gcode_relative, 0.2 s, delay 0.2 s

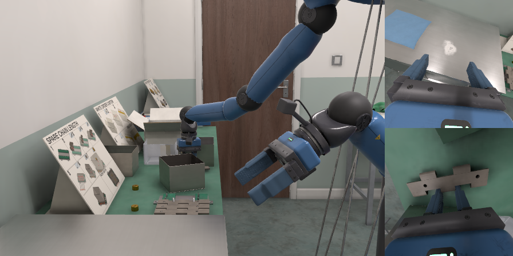R 392 -669 17, 1 0 -100, 100 -2 1, 31. L 485 287 266, 81 -9 -57, -11 -99 0, 94. Base. Camera 739 944 512, -22 -96 -19, -97 22 -1

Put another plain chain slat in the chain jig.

T1 G91 G1 X-0.6 Y1.1 Z33.3 A0.0 B0.0 C0.0 S0.2
